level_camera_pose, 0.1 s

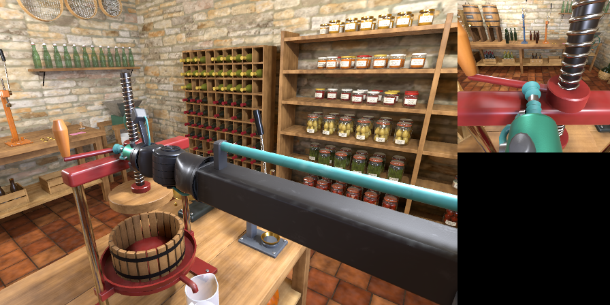R -272 180 599, -79 -3 61, 60 -24 76, 40. Camera 1403, -1 32 95, 100 2 0
R432545400421497561560476576040

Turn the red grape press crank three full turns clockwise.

R436545397418497557556476580040
